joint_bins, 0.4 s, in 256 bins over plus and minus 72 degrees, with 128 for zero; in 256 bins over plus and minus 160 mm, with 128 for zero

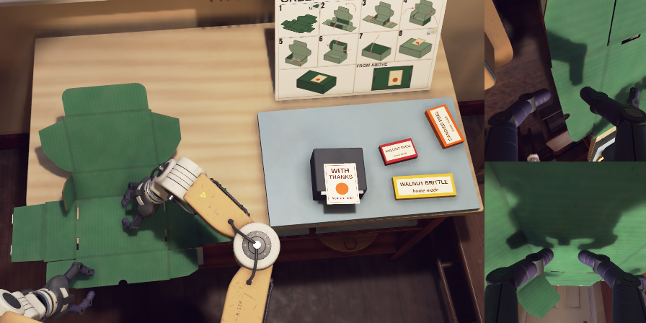R joints 104 22 -90 75 -64 27 -32, 488 -57 23, -4 59 -81, -100 -7 0, 29, tips 0 -22 146, 0 23 146. L joints 139 2 -111 141 -48 -21 40, 314 22 17, 38 -38 -84, 91 -2 42, 35, tips 0 26 146, 0 -26 147. Torso joints 276. Base. Camera 65 -317 1389, 37 -2 -93, -3 -100 1

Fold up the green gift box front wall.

129 126 126 123 128 130 125 7 128 137 125 128 115 123 124 130 123 123 131 126 119 70 128 128 128 128 128 128 127 128 128 128
